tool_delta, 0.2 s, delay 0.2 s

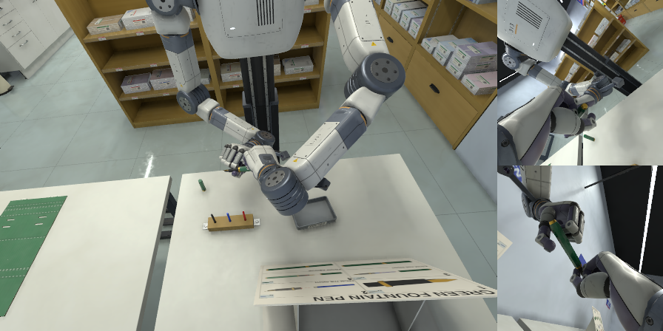R -121 553 425, -52 20 -83, -13 -98 -15, 0, tips 35 62 106, 21 42 63, 6 40 64, -10 38 59, -22 37 55. L -34 533 429, -34 87 35, 6 39 -92, 0, tips 37 -39 120, 20 -41 64, 5 -40 64, -10 -37 59, -22 -37 55. Base. Camera 755, -9 76 64, 99 11 0

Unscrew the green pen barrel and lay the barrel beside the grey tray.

R500500500t495519476i500500501m500500500r500500500l501500500 L520499486t500501501i500500500m500500500r500500500l500500500 B500500500
